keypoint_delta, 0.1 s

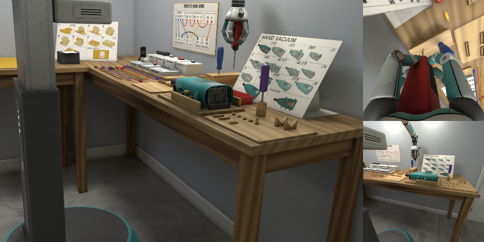R 252 104 1769, 0 100 0, -61 0 79, 39, tips 0 -27 145, 24 -6 145, 16 24 145, -15 22 145, -27 -8 146. Base. Camera 1179, 1 27 96, 100 -4 0

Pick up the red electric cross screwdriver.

R493489452491500512509500488t500540468i451514450m469457451r528458452l552515447 B500500500
